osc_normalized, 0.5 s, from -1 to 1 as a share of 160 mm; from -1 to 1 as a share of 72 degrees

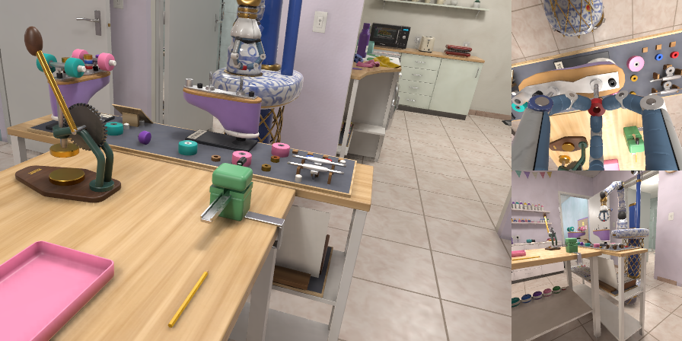R 435 131 1041, 1 1 -100, 62 78 1, 19, tips 0 -17 132, 15 8 132, -15 8 132. Base. Camera 1644 563 1246, -88 -26 -39, -32 94 10

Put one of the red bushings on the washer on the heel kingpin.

[0.000, -0.003, -0.079, -0.005, 0.005, -0.001, 0.95, 0.000, 0.000, 0.000, 0.006, -0.001, 0.004, 0.000, 0.000, 0.000, 0.000, 0.000, 0.000]
